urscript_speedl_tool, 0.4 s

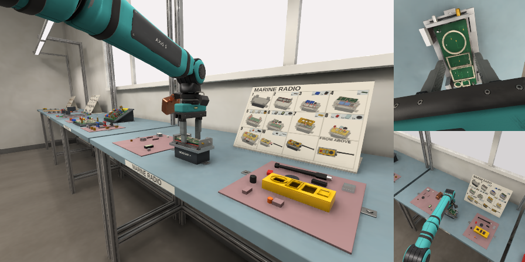R -22 141 630, -1 100 0, -72 0 -70, 56. Camera 216, 0 18 98, 100 1 0

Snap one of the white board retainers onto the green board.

speedl(in_tool([-0.140, -0.082, -0.076, 0.00, 0.00, 0.00]), a=5)
rq_move(126)
